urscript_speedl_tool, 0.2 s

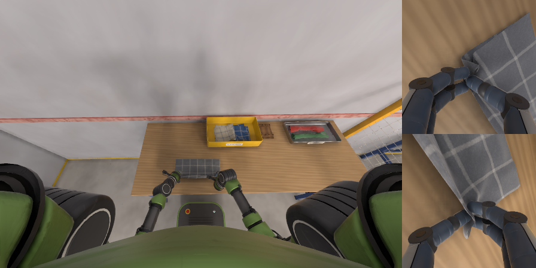R 112 948 238, -1 87 50, 37 -46 81, 0, tips 0 -5 142, 12 6 144, -12 6 144. L -163 948 237, 0 96 29, 57 -24 78, 0, tips 0 5 141, 12 -8 144, -12 -7 144. Base. Head 0 58. Camera 978, 0 85 53, 100 0 0

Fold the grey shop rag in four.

speedl(in_tool([-0.009, -0.023, -0.013, 0.00, 0.00, 0.00]), a=5) # right
rq_move(238) # right
set_thumb([0.000, -0.106, 0.037]) # right
set_index([0.000, 0.091, 0.027]) # right
set_middle([0.000, 0.091, 0.026]) # right
speedl(in_tool([-0.017, -0.024, -0.008, 0.00, 0.00, 0.00]), a=5) # left
rq_move(238) # left
set_thumb([0.000, 0.106, 0.047]) # left
set_index([0.000, -0.091, 0.032]) # left
set_middle([0.000, -0.091, 0.032]) # left
set_base([0.000, 0.000, 0.00])
set_head([0.00, 0.00])
